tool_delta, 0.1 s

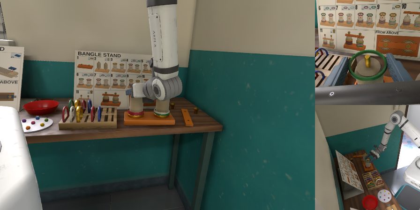R -71 172 668, -47 31 82, 87 0 50, 67. Base. Camera 302, 2 32 95, 100 -7 0

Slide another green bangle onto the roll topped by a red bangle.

R467500511500500500496 B500500500
